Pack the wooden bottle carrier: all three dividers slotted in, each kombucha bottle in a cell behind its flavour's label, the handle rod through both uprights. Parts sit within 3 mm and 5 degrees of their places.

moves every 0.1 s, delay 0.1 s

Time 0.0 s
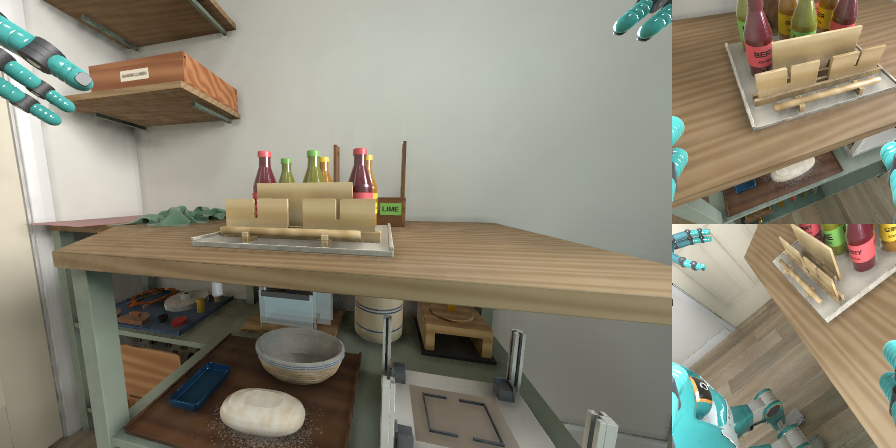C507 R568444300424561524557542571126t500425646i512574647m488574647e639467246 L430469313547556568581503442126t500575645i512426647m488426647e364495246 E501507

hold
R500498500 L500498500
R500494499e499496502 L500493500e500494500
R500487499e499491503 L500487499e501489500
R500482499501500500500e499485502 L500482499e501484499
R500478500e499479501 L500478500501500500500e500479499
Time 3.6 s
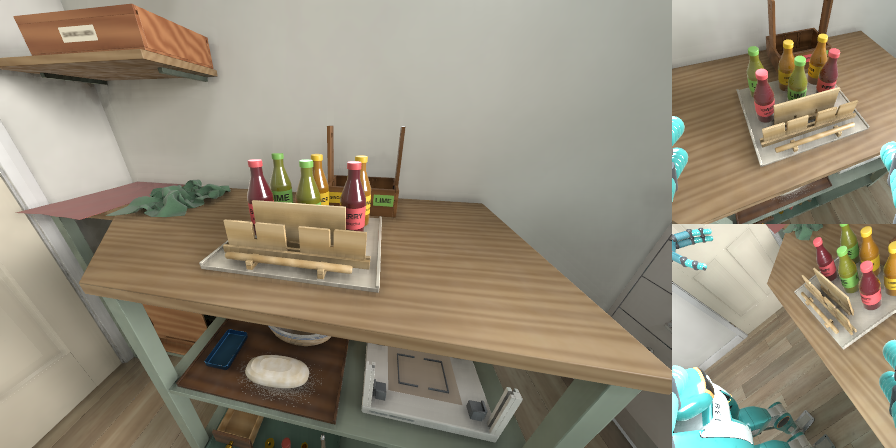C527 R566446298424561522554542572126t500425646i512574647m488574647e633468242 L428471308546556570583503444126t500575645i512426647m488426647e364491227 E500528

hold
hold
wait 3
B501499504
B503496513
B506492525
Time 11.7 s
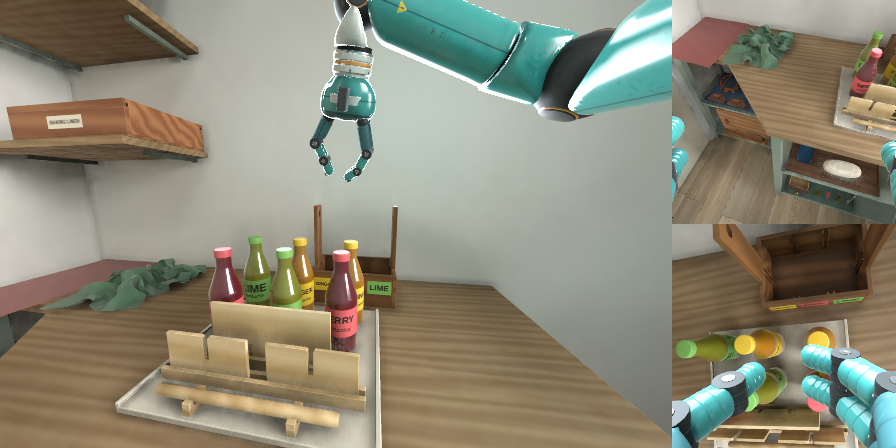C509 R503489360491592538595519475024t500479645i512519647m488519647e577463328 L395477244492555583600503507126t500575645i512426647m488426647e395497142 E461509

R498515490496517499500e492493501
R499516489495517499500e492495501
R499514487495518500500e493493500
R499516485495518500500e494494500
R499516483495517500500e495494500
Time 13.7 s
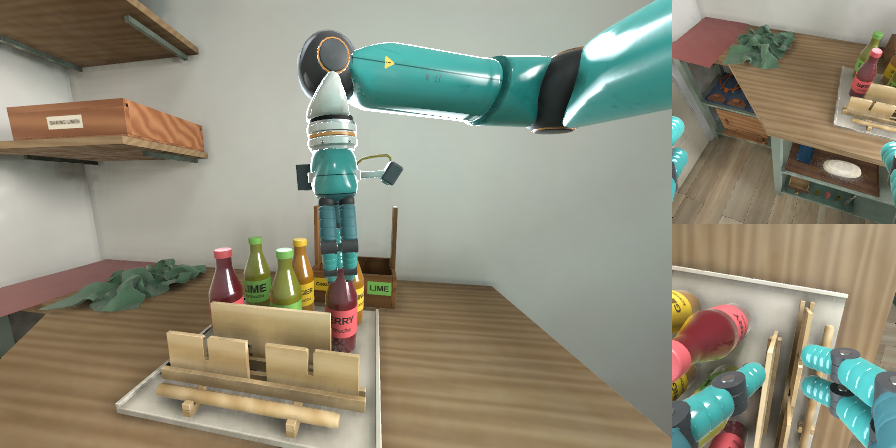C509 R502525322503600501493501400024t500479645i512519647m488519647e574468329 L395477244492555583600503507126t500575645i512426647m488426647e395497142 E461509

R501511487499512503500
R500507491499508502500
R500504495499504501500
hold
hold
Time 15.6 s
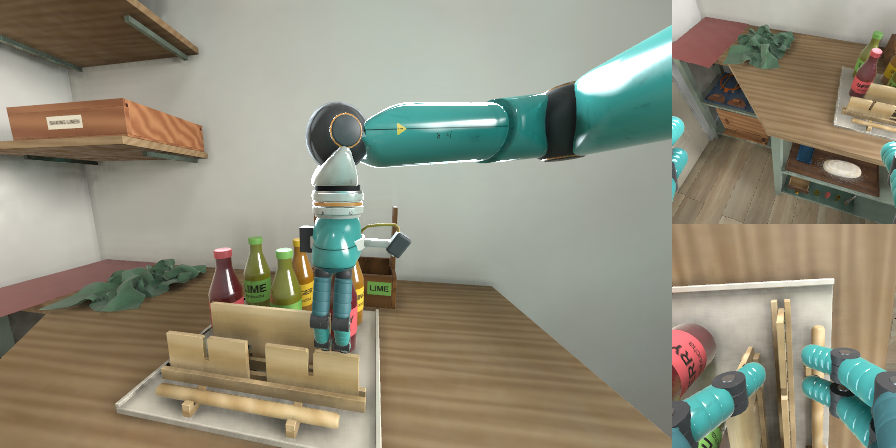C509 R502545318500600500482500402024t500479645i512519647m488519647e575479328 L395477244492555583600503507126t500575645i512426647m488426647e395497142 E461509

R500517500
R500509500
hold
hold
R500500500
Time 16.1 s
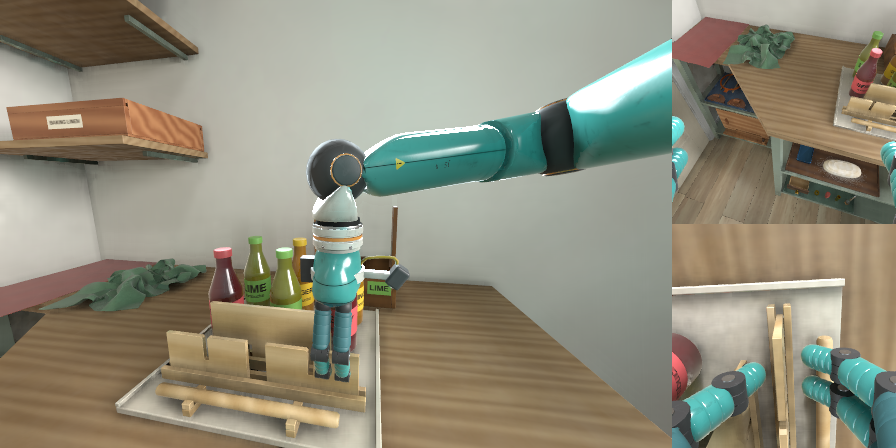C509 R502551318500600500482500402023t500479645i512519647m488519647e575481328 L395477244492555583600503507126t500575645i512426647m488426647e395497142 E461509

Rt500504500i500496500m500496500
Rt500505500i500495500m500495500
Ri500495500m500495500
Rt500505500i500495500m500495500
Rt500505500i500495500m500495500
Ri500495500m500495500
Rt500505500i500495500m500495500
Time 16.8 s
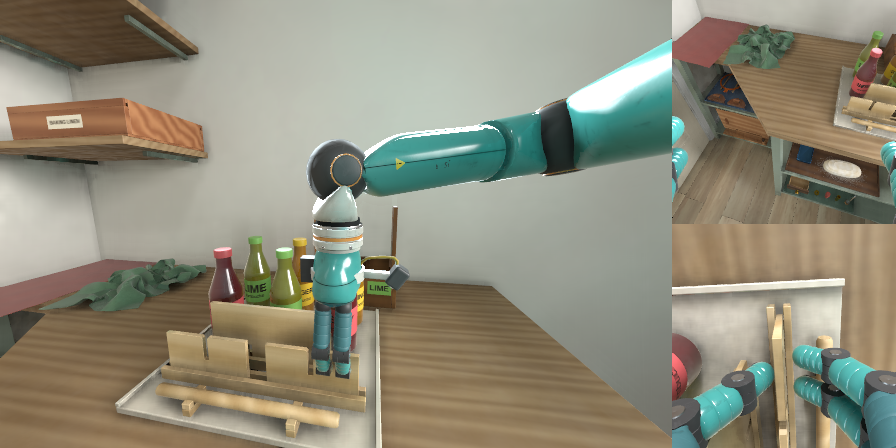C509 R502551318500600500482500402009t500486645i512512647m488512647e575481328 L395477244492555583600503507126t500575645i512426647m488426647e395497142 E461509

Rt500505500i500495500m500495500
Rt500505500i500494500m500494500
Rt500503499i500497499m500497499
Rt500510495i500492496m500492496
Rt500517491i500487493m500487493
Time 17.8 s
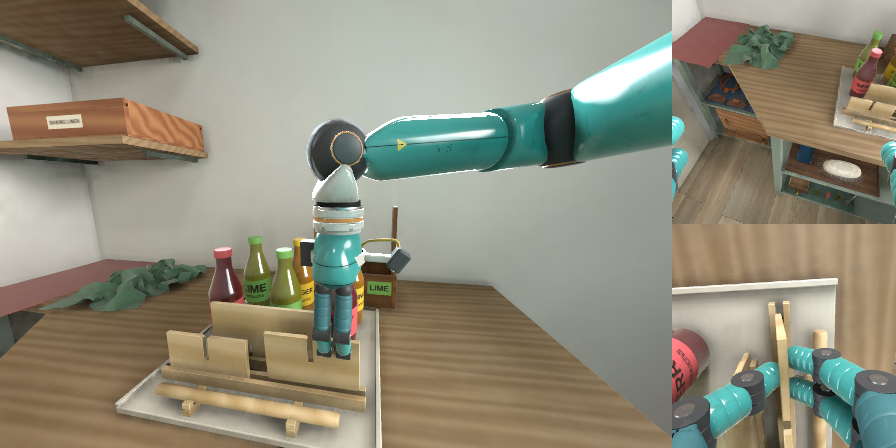C509 R501542317500600500478500402000t500491645i512508646m488508647e575477329 L395477244492555583600503507126t500575645i512426647m488426647e395497142 E461509

R498467486499516500500
R501467490499517500500
R504467495499517501500
R507467499499517501500
R511466504499517500500
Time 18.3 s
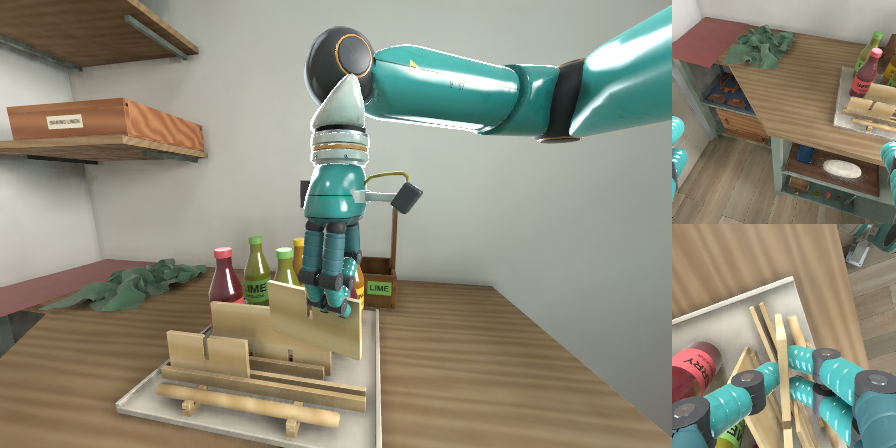C509 R502524312498600499449498414000t500491645i512508646m488508647e576469328 L395477244492555583600503507126t500575645i512426647m488426647e395497142 E461509

R513465508499517500500
R516464513499517500500
R520464518499518500500
R522464522499518501500
R523464523499517501500
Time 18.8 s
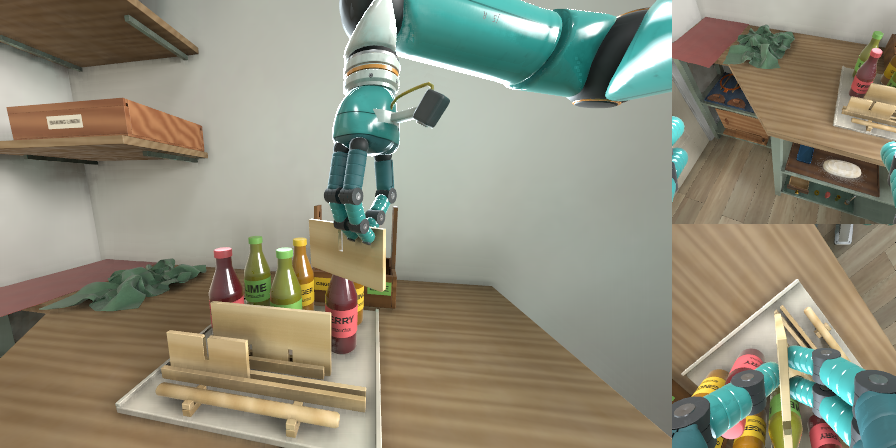C509 R513503321496600498422495438000t500491645i512508646m488508647e587458324 L395477244492555583600503507126t500575645i512426647m488426647e395497142 E461509

R523464523499516500500
R522467522500515500500
R517475517500512500500
R511483511500508500500
R506491506
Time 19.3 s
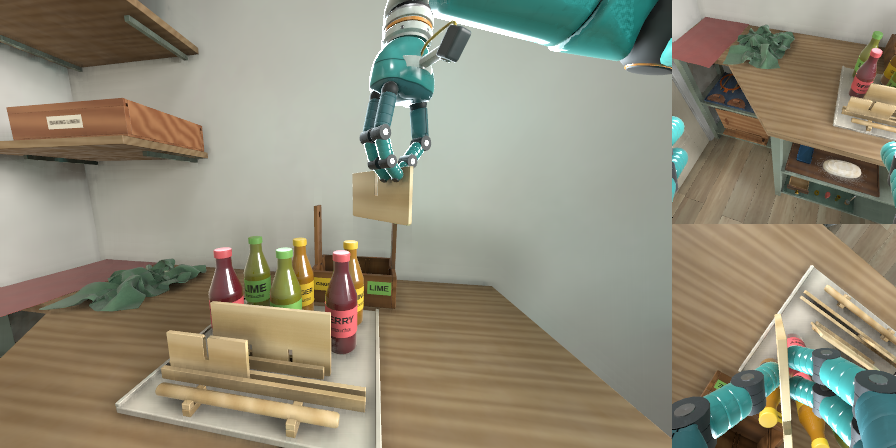C509 R522489330495600498410494457000t500491645i512508646m488508647e595452319 L395477244492555583600503507126t500575645i512426647m488426647e395497142 E461509

hold
hold
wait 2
B500501500
B505505500
B513513500
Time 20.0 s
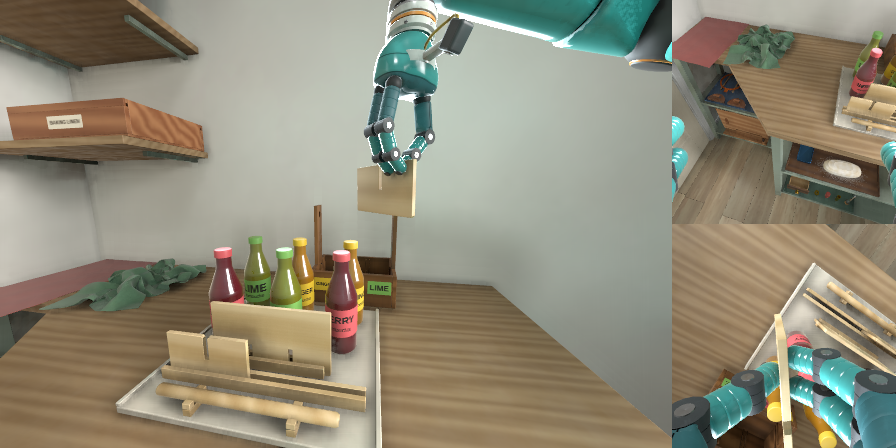C509 R523488330495600498410494456000t500491645i512508646m488508647e595452319 L395477244492555583600503507126t500575645i512426647m488426647e395497142 E461509

B522521500
B528527501
B530528501
B527526501
R502499500500501500500 B521520500
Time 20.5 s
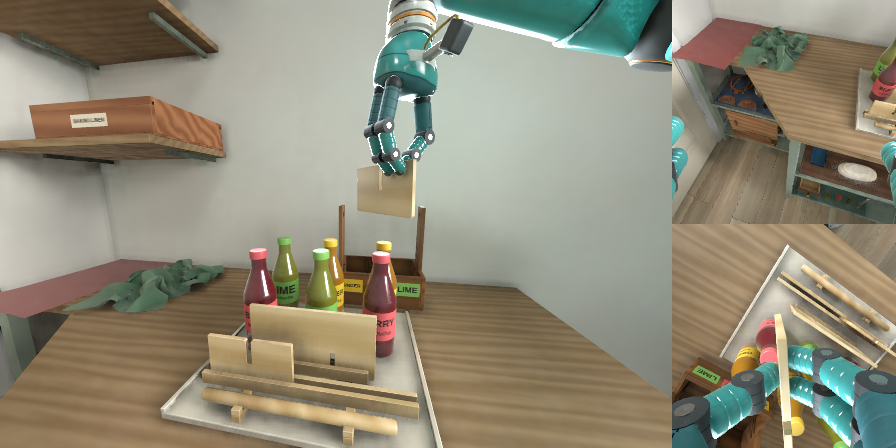C509 R523488330495600498410495456000t500491645i512508646m488508647e596452319 L395477244492556583600503507126t500575645i512426647m488426647e396497142 E462509

B513512500
hold
hold
hold
hold
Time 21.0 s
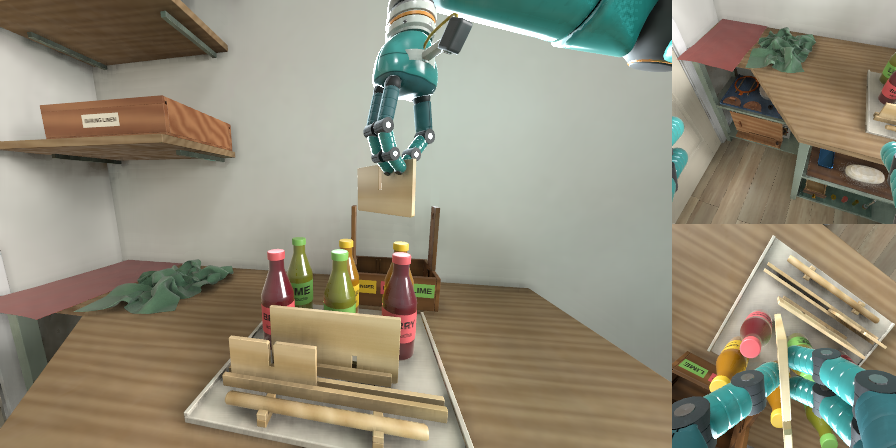C509 R523488330495600498410495457000t500491645i512508646m488508647e595452319 L395477244492555583600503507126t500575645i512426647m488426647e395497142 E461509

hold
hold
hold
hold
R504504512500504500500
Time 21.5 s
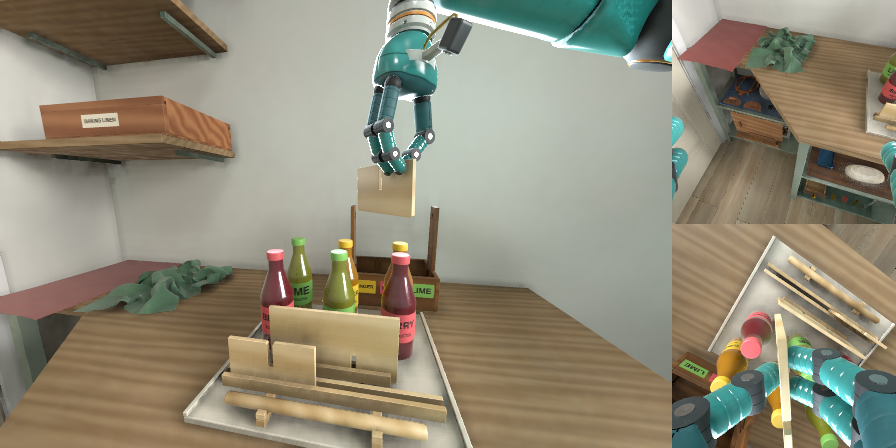C509 R523488330495600498410495457000t500491645i512508646m488508647e595452319 L395477244492555583600503507126t500575645i512426647m488426647e395497142 E461509

R508508526500508500500
R512511537500511501500
R514513544500513501500
R515514548500514501500
R515515548500515501500
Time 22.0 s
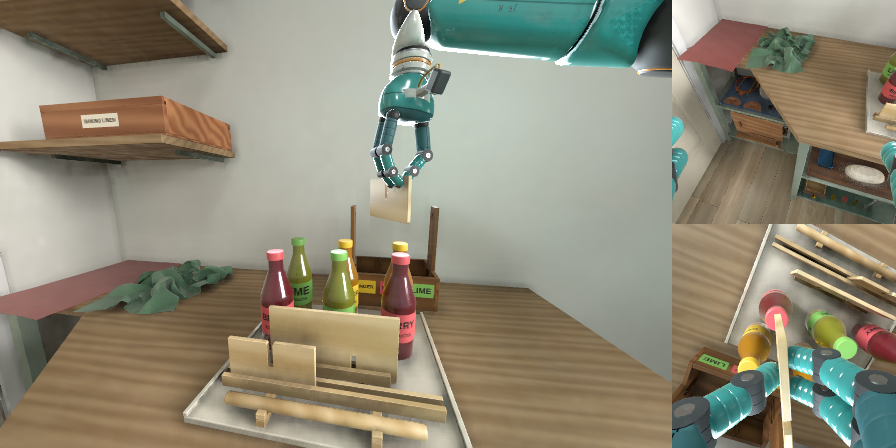C509 R529494350493600498403493477000t500491645i512508646m488508647e597455319 L395477244492555583600503507126t500575645i512426647m488426647e395497142 E461509

R515515548501515501500
R515515548501514500500
R515518547501514500500
R515522544501514501500
R516529540501512501500
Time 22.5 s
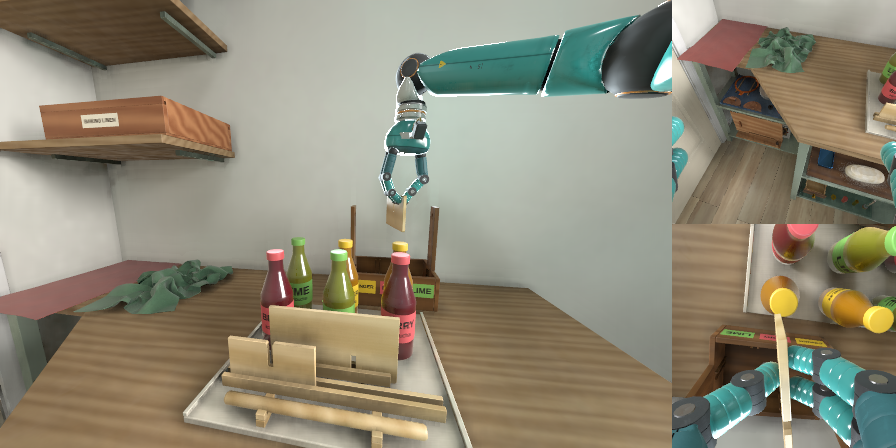C509 R538504376492600500400492504000t500491645i512508646m488508647e592460322 L395477244492555583600503507126t500575645i512426647m488426647e395497142 E461509

R516535535501510500500
R515539527501508500500
R513540520501506500500
R509533513501504500500
R506523507
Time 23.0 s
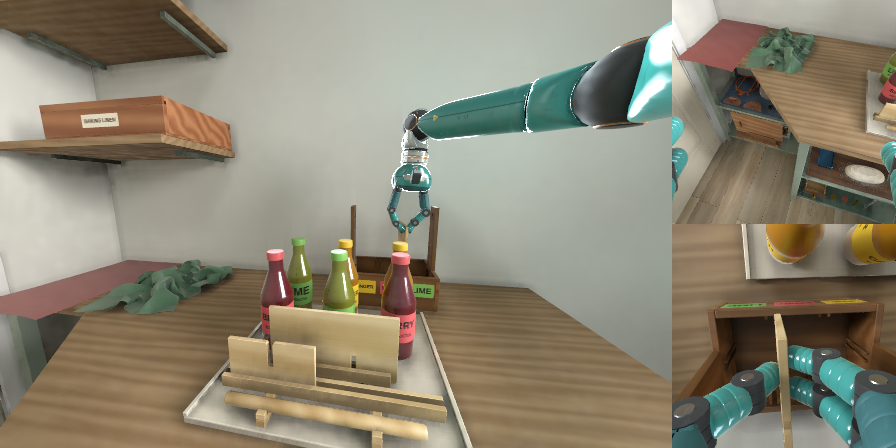C509 R545523389492600501402492518000t500491645i512508646m488508647e589468325 L395477244492555583600503507126t500575645i512426647m488426647e395497142 E461509

R503512503
hold
hold
hold
hold
R501504501502501501500
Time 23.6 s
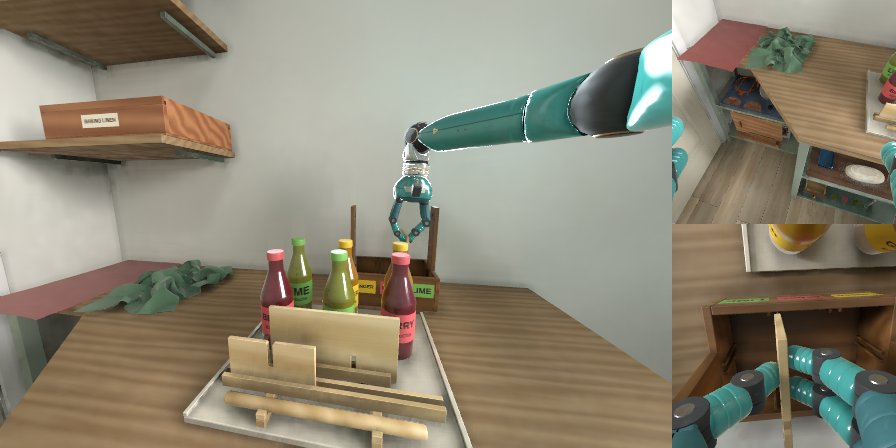C509 R546526390492600502402492518000t500491645i512508646m488508647e589470325 L395477244492555583600503507126t500575645i512426647m488426647e395497142 E461509

R502508501503502501500
R502509501m500484492
R501509500
R500509500
R499508500
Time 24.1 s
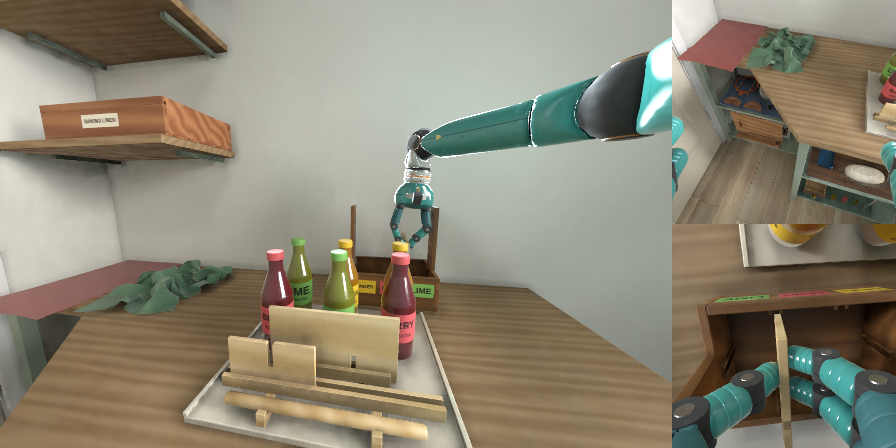C509 R547531391491599505402490519000t500491645i512508646m488508646e591471324 L395477244492555583600503507126t500575645i512426647m488426647e395497142 E461509

hold
hold
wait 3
R501500500
R501499500499499500500
hold
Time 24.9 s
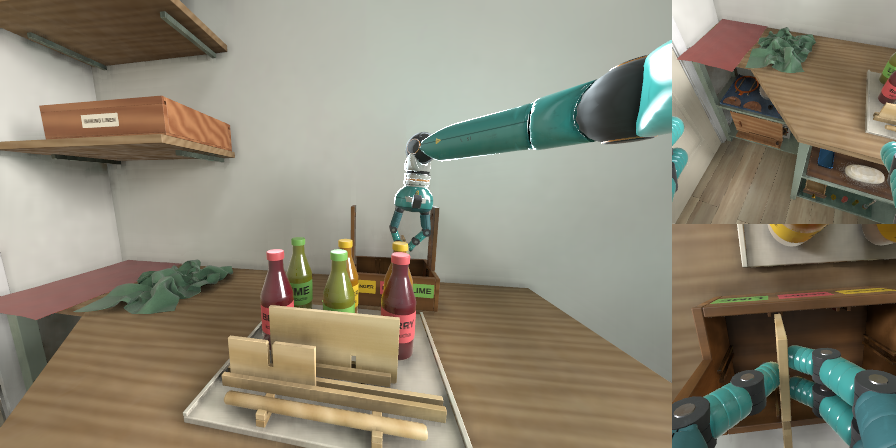C509 R547532391491599505402490519000t500491645i512508646m488508646e590471324 L395477244492555583600503507126t500575645i512426647m488426647e395497142 E461509

hold
hold
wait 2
R500501500500500499500
R499503500
R499504500
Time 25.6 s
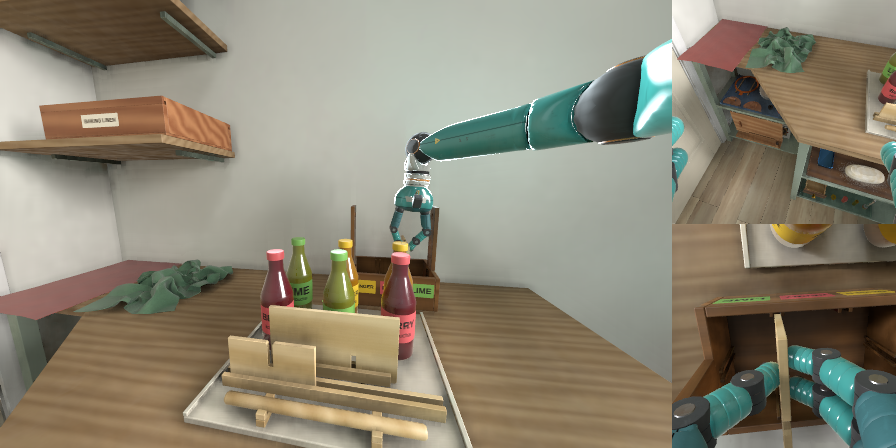C509 R547533390492600504402491518000t500491645i512508646m488508646e590472324 L395477244492555583600503507126t500575645i512426647m488426647e395497142 E461509

R500505500
R501505500
R500505500
R500506500
hold
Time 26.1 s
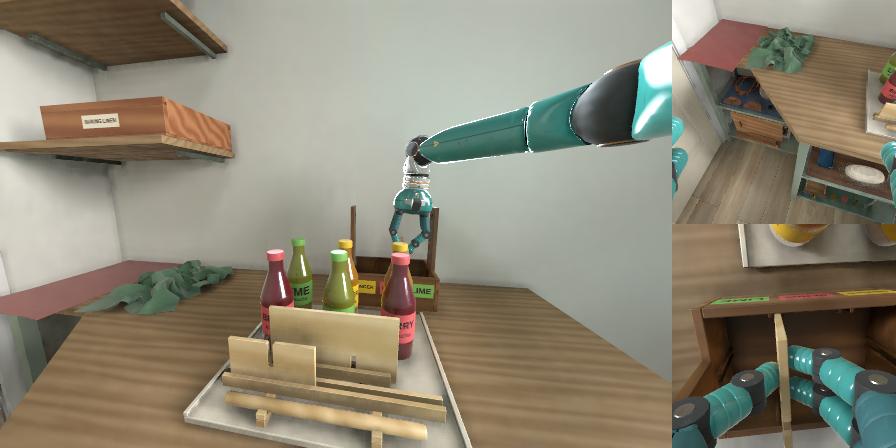C509 R547534391492600504402491519000t500491645i512508646m488508646e590472325 L395477244492555583600503507126t500575645i512426647m488426647e395497142 E461509

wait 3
R500502500
R500498500
R501496500
R500494500
R500495500
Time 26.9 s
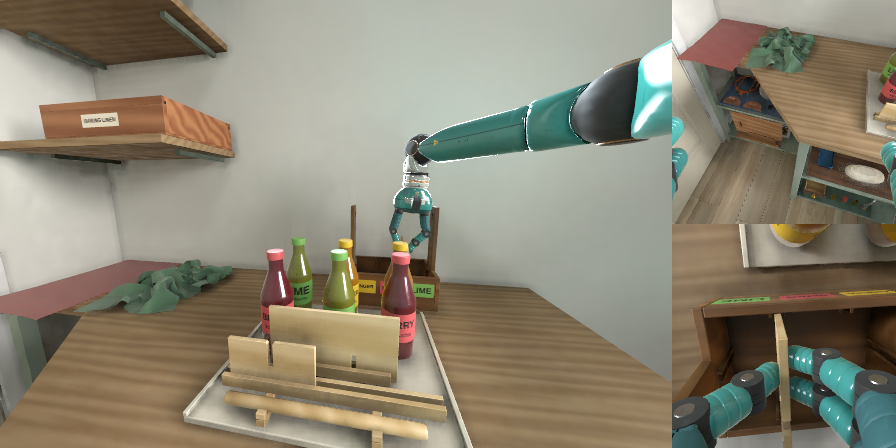C509 R547532391492600504402491518000t500491645i512508647m488508646e590472324 L395477244492555583600503507126t500575645i512426647m488426647e395497142 E461509

hold
R500499500
hold
R500500500
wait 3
R500501500t500517492i500484493
R500502500501499500500
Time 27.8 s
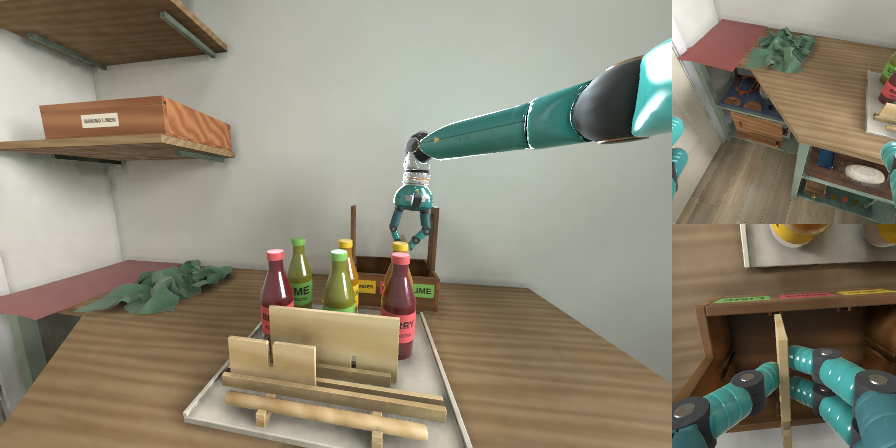C509 R547532391492600504402491518000t500491645i512508647m488508646e590471324 L395477244492555583600503507126t500575645i512426647m488426647e395497142 E461509

R500502500
R500501500500500500500
hold
hold
hold
R501500500500501501500
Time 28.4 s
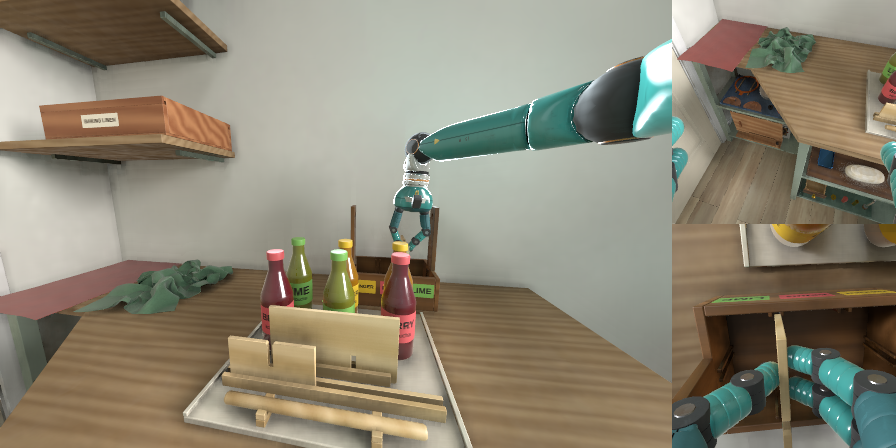C509 R547532391492600504402491518000t500491645i512508647m488508646e590472324 L395477244492555583600503507126t500575645i512426647m488426647e395497142 E461509

R501500500499501502500
hold
hold
hold
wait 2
R499499500500500498500
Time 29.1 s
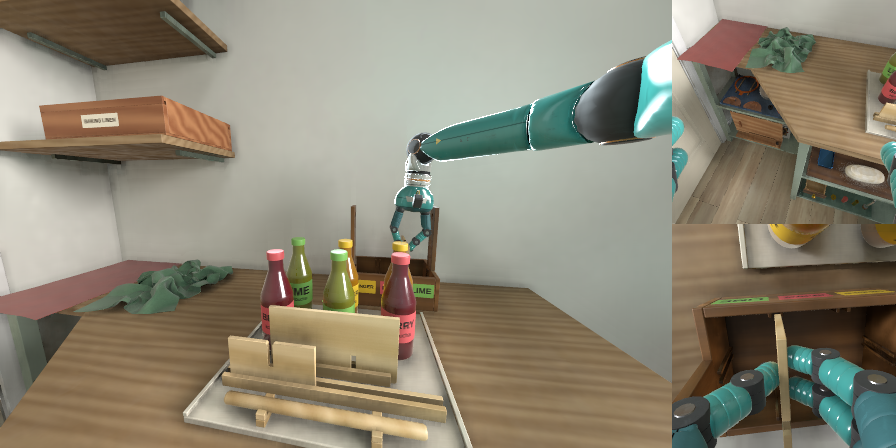C509 R547532391490599503402490519000t500491645i512508647m488508646e590472324 L395477244492555583600503507126t500575645i512426647m488426647e395497142 E461509

R498499500500500497500
R499499500501500497500
R500500500
R500500500500500500500
hold
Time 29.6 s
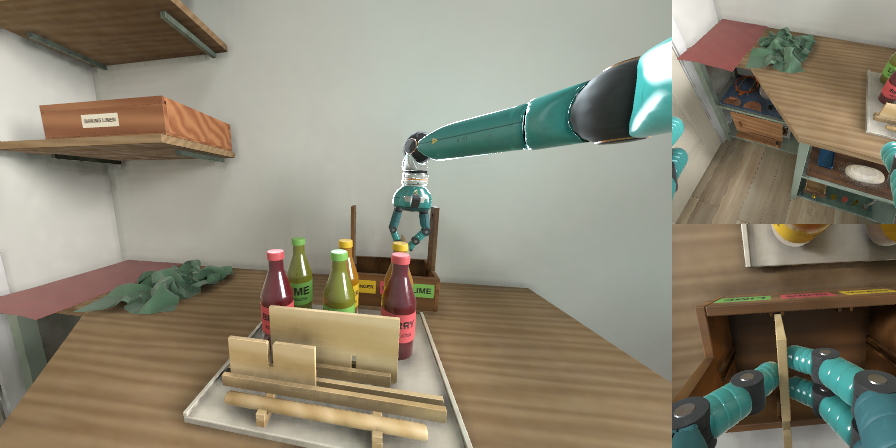C509 R547532391494600504402493519000t500491645i512508647m488508646e589472325 L395477244492555583600503507126t500575645i512426647m488426647e395497142 E461509

hold
R500501499
R500503499500500501500
R501504500
R501504500
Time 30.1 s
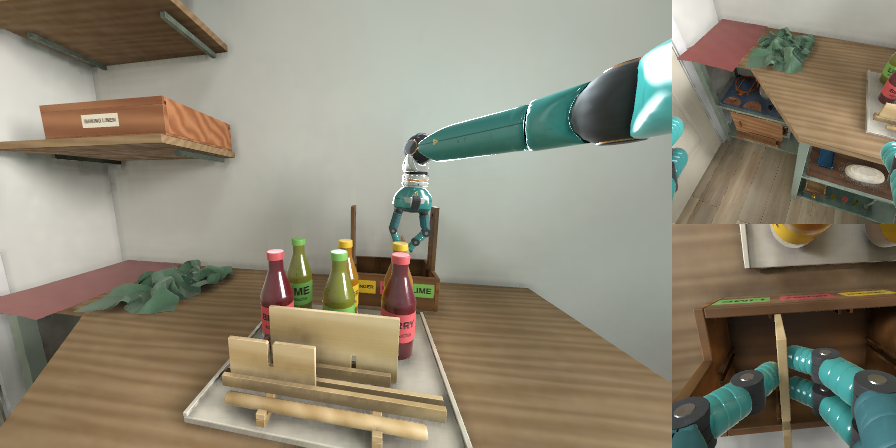C509 R547533390493600504402492519000t500491645i512508647m488508646e589472324 L395477244492555583600503507126t500575645i512426647m488426647e395497142 E461509

R500505500
R500505500
hold
hold
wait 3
R499509500
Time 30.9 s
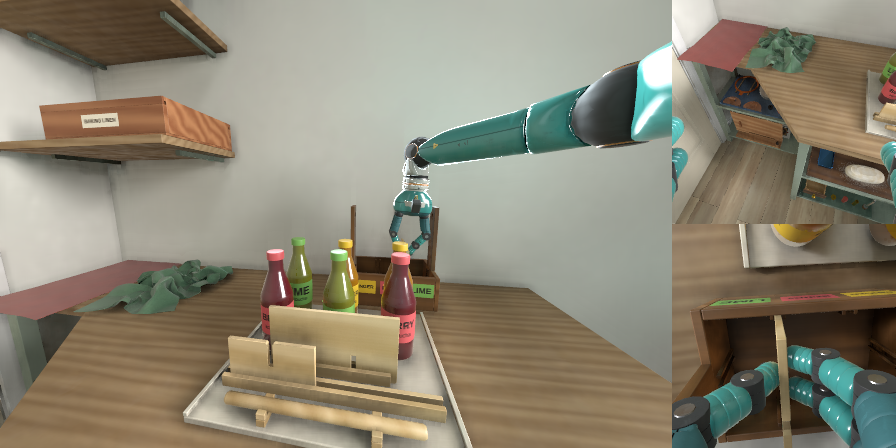C509 R547535390493600504402492519000t500491645i512508647m488508646e590473324 L395477244492555583600503507126t500575645i512426647m488426647e395497142 E461509

R499519500
R499526500500500499500
R500527500
R500523500
R500518500t500518491m500485494
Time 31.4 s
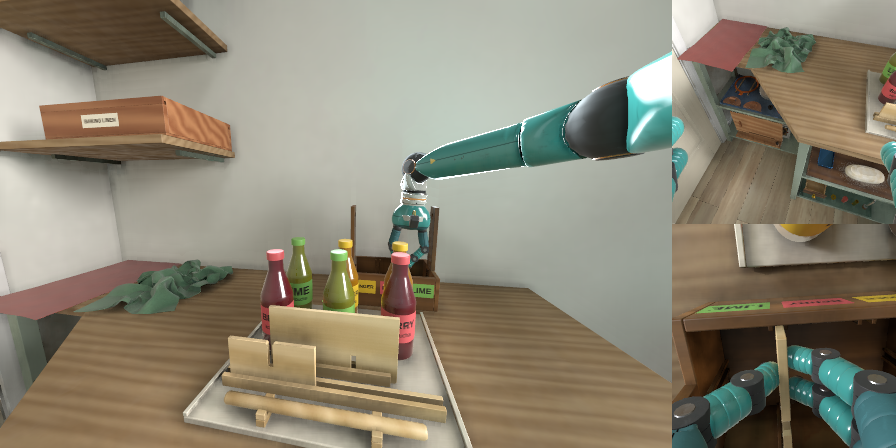C509 R546547390493600504402493519000t500491645i512508647m488508646e588478325 L395477244492555583600503507126t500575645i512426647m488426647e395497142 E461509

R500513500
R500510500
hold
hold
hold
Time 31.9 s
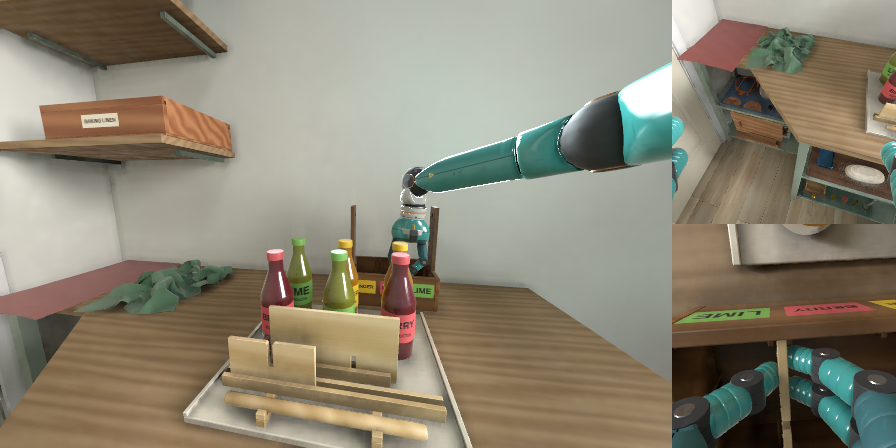C509 R546551391493600504402493519000t500491645i512508647m488508647e587480325 L395477244492555583600503507126t500575645i512426647m488426647e395497142 E461509

R500501500
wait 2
R500501500499500500500t500509496i500492497m500492497
Rt500499500i500499500m500499500
R500500500t500498500i500501500m500501500
Rt500498500i500503500m500503500
Rt500497500i500504500m500504500
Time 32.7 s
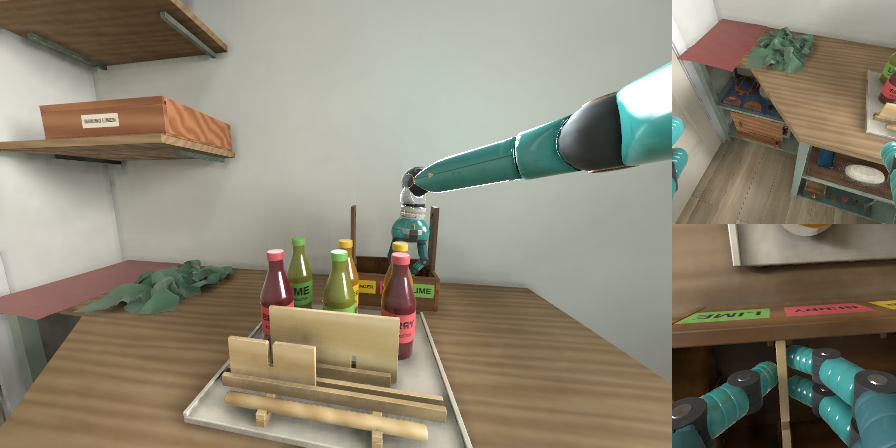C509 R546551390493600503402493519005t500488646i512509647m488509647e587480325 L395477244492555583600503507126t500575645i512426647m488426647e395497142 E461509

R500500500t500493500i500508500m500509500
Rt500494500m500507500
Rt500497500
Rt500499500
hold
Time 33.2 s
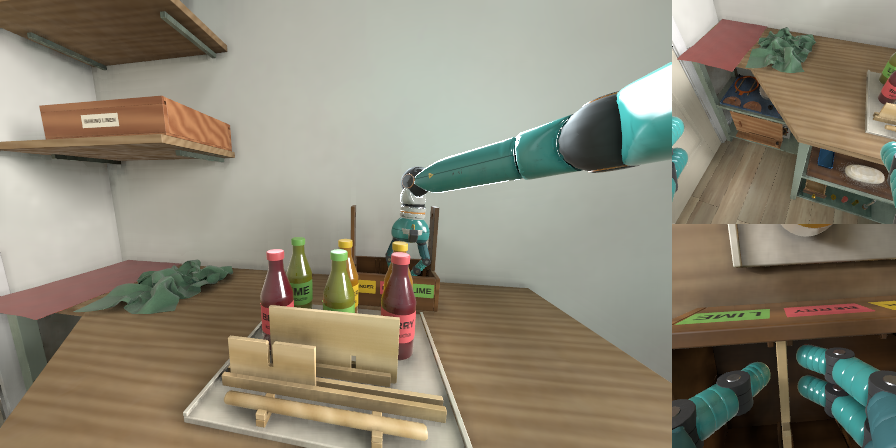C509 R546551390493600503402493519018t500482646i512517647m488517647e587480325 L395477244492555583600503507126t500575645i512426647m488426647e395497142 E461509

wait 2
R500492500500499500500
R500480500500497500500
R499469499499494500500
R498463498499492500500
R496461495499491500500
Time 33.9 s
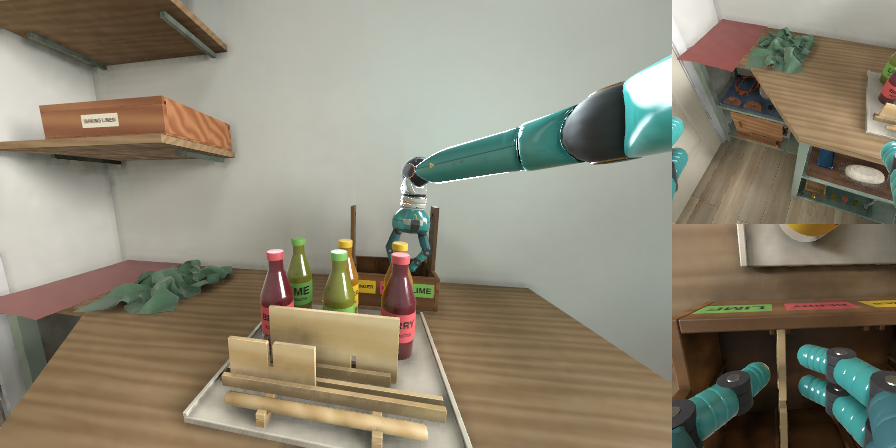C509 R546542390493600502401493513019t500482646i512517647m488517647e588475325 L395477244492555583600503507126t500575645i512426647m488426647e395497142 E461509

R493460491498489499500
R490461486498487499500
R485464480498486499500
R481469474498484499500e502484498
R477474468497483499500
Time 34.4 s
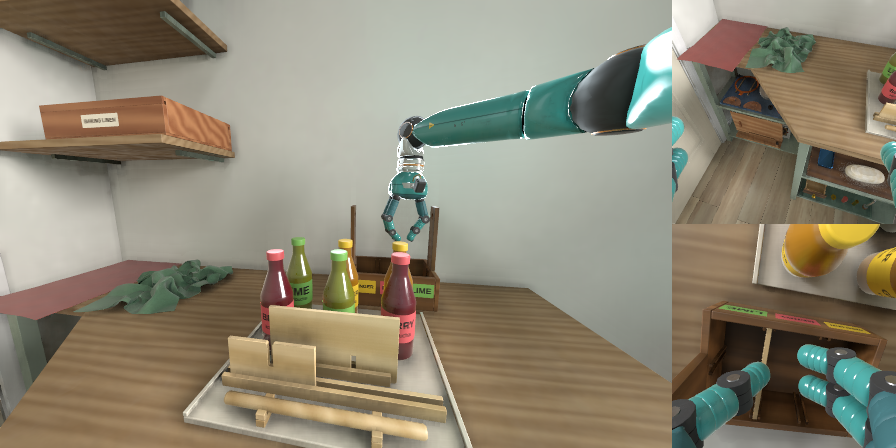C509 R541521382494600498401494490019t500482646i512517647m488517647e589466324 L395477244492555583600503507126t500575645i512426647m488426647e395497142 E461509

R474482463497483499500
R472489460498482498500
R470494458498482498500
R468497457497483499500
R468498456497483499500
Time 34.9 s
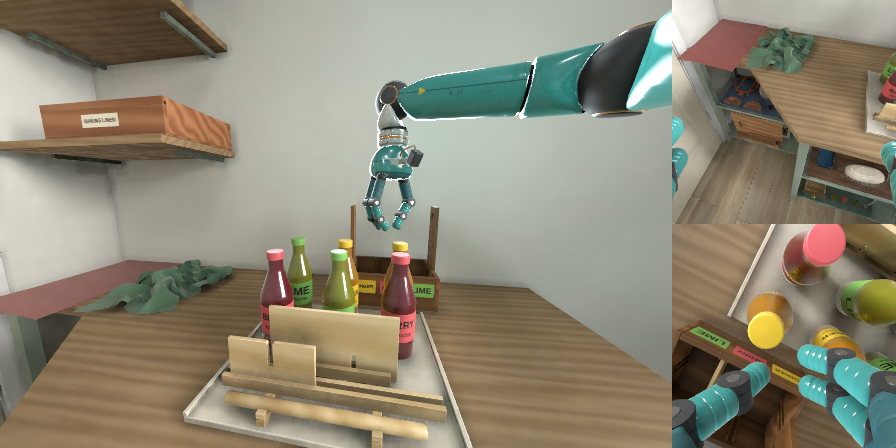C509 R526514361499600494409496458019t500482646i512517647m488517647e587464325 L395477244492555583600503507126t500575645i512426647m488426647e395497142 E461509

R468499456498483498500
R467501458498483498500
R466504460498482498500
R464508465498482498500
R464511470499482498500
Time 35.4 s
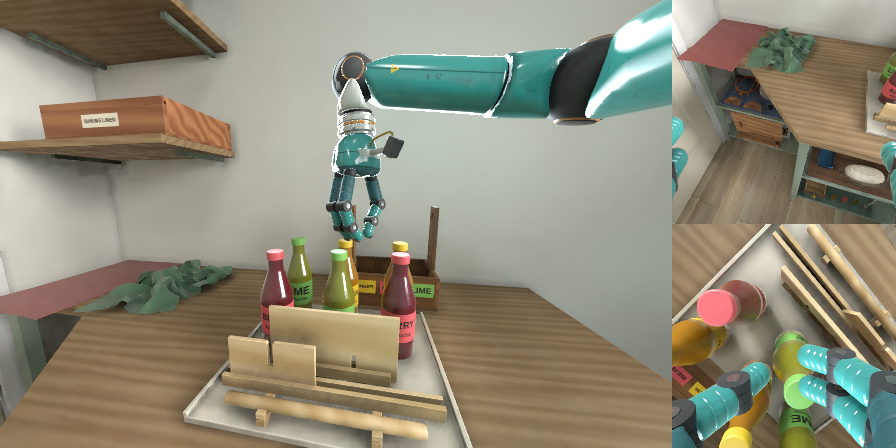C509 R507514339506599491428498431019t500482646i512517647m488517647e574467329 L395477244492555583600503507126t500575645i512426647m488426647e395497142 E461509

R463513475499482498500
R462517479499482498500
R460521483499482498500
R459523488500482498500
R460525492500482498500
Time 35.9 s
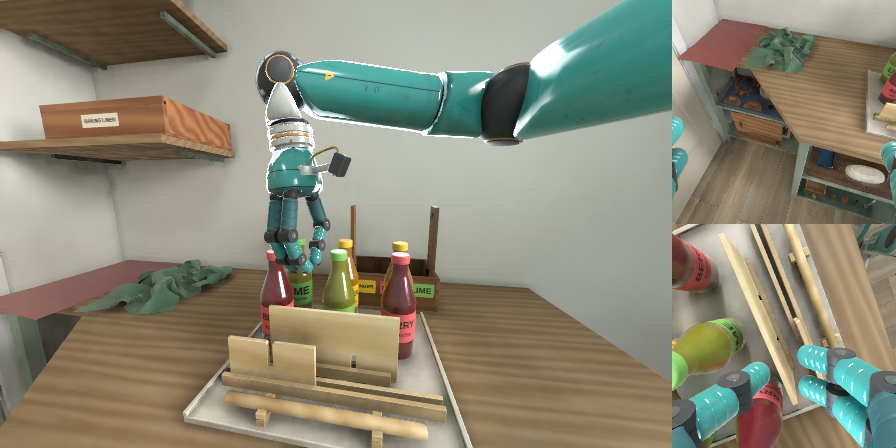C509 R486523327513599493456499410019t500482646i512517647m488517647e550473330 L395477244492556583600503507126t500575645i512426647m488426647e395497142 E461509

R461527494500482499500
R466524496500485499500
R475518498500489499500
R485510499501493500500
R494504500
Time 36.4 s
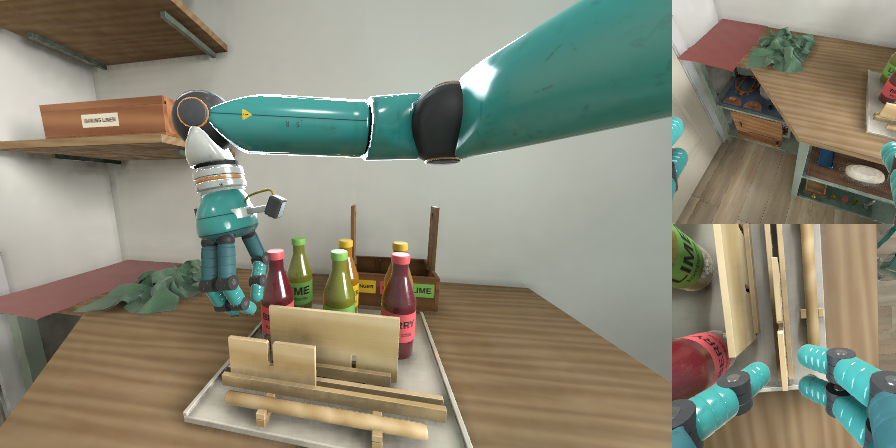C509 R469535325518598496481500402019t500482646i512517647m488517647e533478325 L395477244492556583600503507126t500575645i512426647m488426647e395497142 E461509

hold
hold
hold
R500511501t500497500i500503500m500503500
R499522501
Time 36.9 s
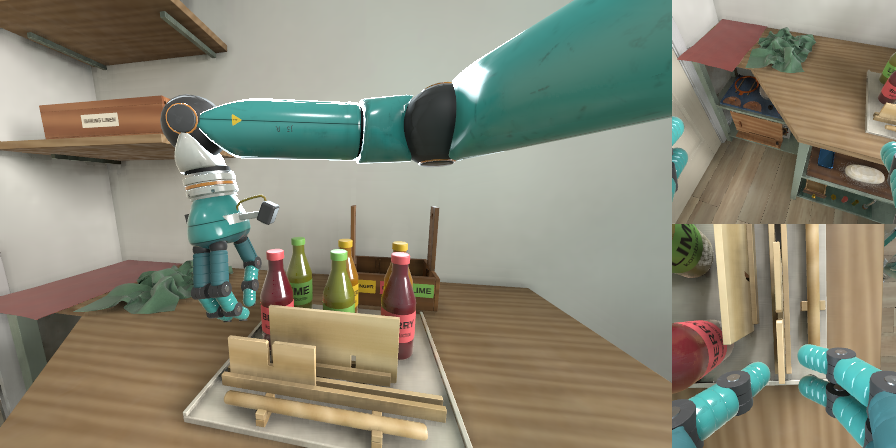C509 R468536325517599497483500402019t500482646i512517647m488517647e533479325 L395477244492555583600503507126t500575645i512426647m488426647e395497142 E461509

R499528501499501500500
R499527501
R500524500
R500518501
R500510500
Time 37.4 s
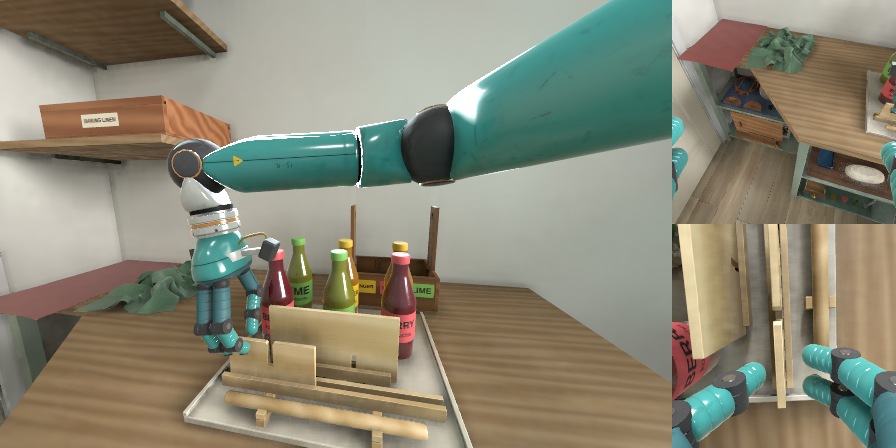C509 R468550326517598496482500402024t500479646i512520647m488520647e532486324 L395477244492555583600503507126t500575645i512426647m488426647e395497142 E461509

hold
R500500500
hold
Rt500505500i500495500m500494500
Ri500494500
Rt500505500i500494500m500494500
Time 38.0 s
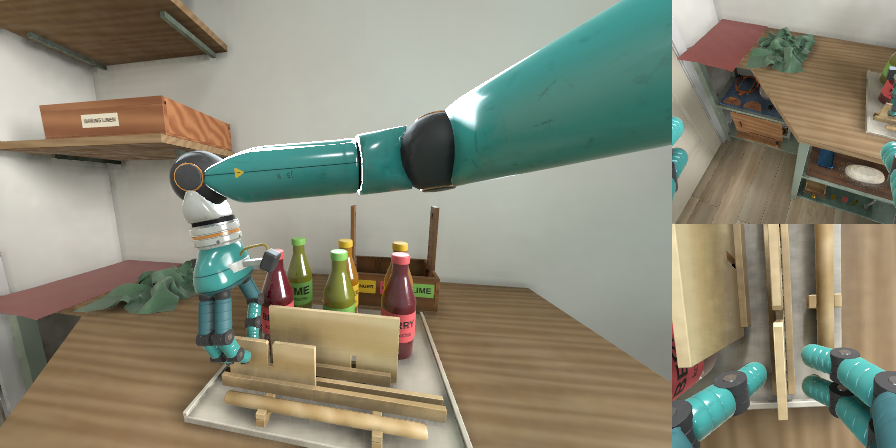C509 R468551326517598496482500402018t500482646i512517647m488517647e532487324 L395477244492555583600503507126t500575645i512426647m488426647e395497142 E461509

Rt500505500i500493499m500493499
Rt500505500i500494499m500493499
Rt500505500i500494500
Rt500505500i500495500m500495500
Rt500505500i500495500m500495500
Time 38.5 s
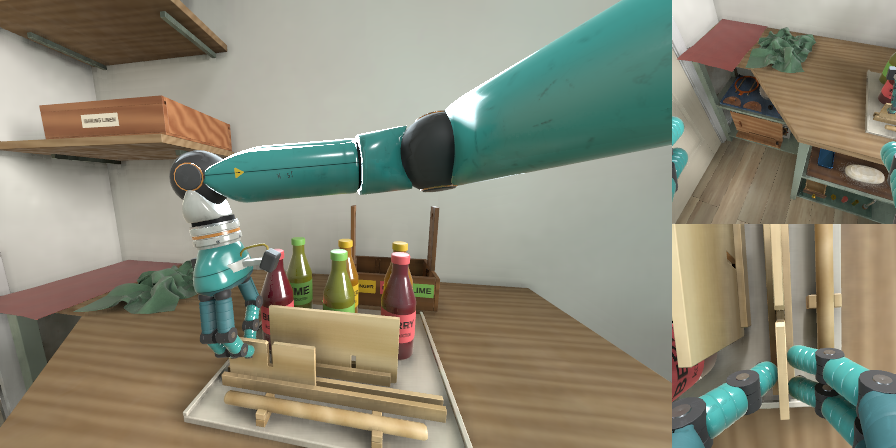C509 R468551326517598496482500402004t500488646i512509647m488509647e532486324 L395477244492555583600503507126t500575645i512426647m488426647e395497142 E461509

R500498500500499500500t500502499i500499499m500499499
R500488500500498500500t500508496i500494497m500495497
R500475500500497500500t500515492i500488494m500489494
R501466500500496500500t500519490i500485493m500486494
R502462501500495500500
